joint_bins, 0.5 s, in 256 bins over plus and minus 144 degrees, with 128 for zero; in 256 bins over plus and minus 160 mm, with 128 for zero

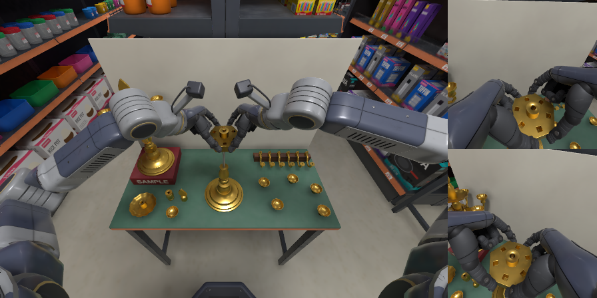R joints 43 99 -80 111 74 -58 83, 486 -19 330, -2 50 -87, 100 5 1, 55, tips 15 -1 125, 15 93 125, 6 45 63, -11 43 56, -22 42 51. L joints 38 73 -64 114 58 -76 81, 484 17 332, 2 -60 -80, -100 -3 0, 55, tips 14 1 125, 14 -93 125, 6 -45 62, -10 -43 55, -22 -42 50. Torso joints 592. Base. Head 0 47. Camera 115 0 673, 68 0 -73, 0 -100 0

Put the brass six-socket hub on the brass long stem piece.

128 121 119 129 116 133 132 106 128 128 128 128 128 128 128 128 128 128 128 128 128 128 128 132 119 118 129 119 135 126 106 128 128 128 128 128 128 128 128 128 128 128 128 128 128 128 128 128 128 128 128 128
